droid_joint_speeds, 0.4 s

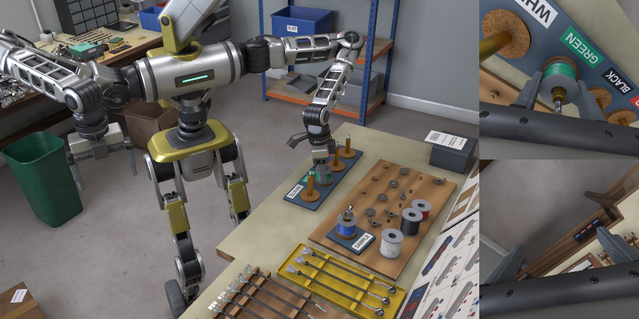R joints -13 127 21 118 -56 78 -145, 352 -305 291, 0 0 -100, 0 100 0, 110. L joints 93 79 -123 132 -118 71 -63, 299 324 47, 8 12 -99, -84 54 0, 50. Torso joints 421. Base. Camera 1229 -304 868, -77 29 -56, 39 92 -7

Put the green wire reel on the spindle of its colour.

[0.00, 0.00, 0.00, 0.00, 0.00, 0.00, 0.00, 0.00, 0.00, 0.00, 0.00, 0.01, -0.01, 0.00, -0.01, 0.42, 0.000, 0.000, 0.000, 0.000]
